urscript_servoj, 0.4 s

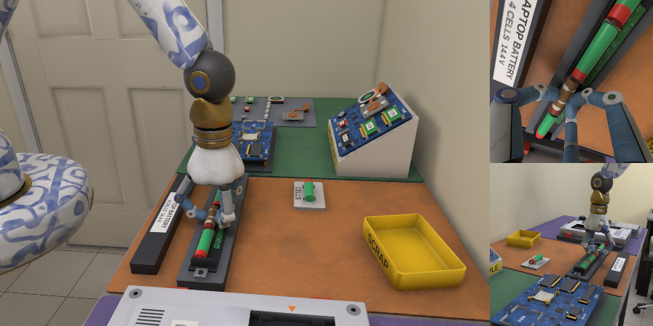R joints 3 31 -21 116 18 36 -12, 447 -140 28, 0 0 -100, 92 -40 0, 9, tips 0 -26 132, 5 3 132, -5 3 131. Torso joints 489. Camera 339 -674 411, 25 86 -45, 96 -29 -2
servoj([0.0439, 0.5402, -0.3654, 2.0229, 0.3173, 0.6314, -0.2060])
rq_move(238)
set_thumb([0.000, -0.026, 0.132])
set_index([0.005, 0.003, 0.132])
set_middle([-0.005, 0.003, 0.131])
set_torso([0.489])

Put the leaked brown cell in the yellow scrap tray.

servoj([0.0016, 0.4611, -0.4083, 2.0067, 0.2588, 0.7221, -0.1529])
rq_move(221)
set_thumb([0.000, -0.007, 0.119])
set_index([-0.020, -0.011, 0.102])
set_middle([0.020, -0.011, 0.101])
